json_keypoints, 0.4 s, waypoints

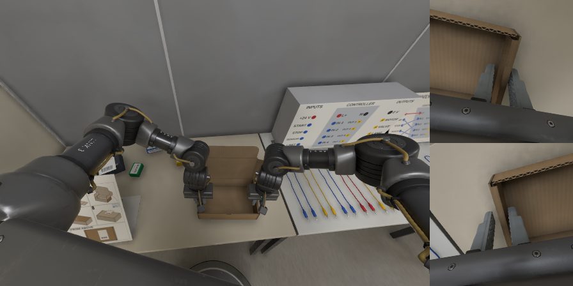R 445 -92 849, 0 0 -100, -21 98 0, 22. L 397 147 845, 0 0 -100, -21 98 0, 22. Base. Camera 127 18 1543, 65 16 -74, 23 -97 0
{"right": {"points": [445.3, -92.6, 969.0, 449.4, -112.7, 848.9, 440.8, -71.7, 849.1]}, "left": {"points": [396.8, 147.6, 965.1, 392.3, 167.7, 845.1, 401.1, 126.6, 845.2]}, "base": [0.0, 0.0, 0.000]}

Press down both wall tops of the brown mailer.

{"right": {"points": [445.0, -91.8, 1001.6, 448.9, -112.0, 881.5, 440.2, -71.0, 881.7]}, "left": {"points": [397.6, 145.3, 1000.5, 393.0, 165.7, 880.5, 401.8, 124.5, 880.6]}}
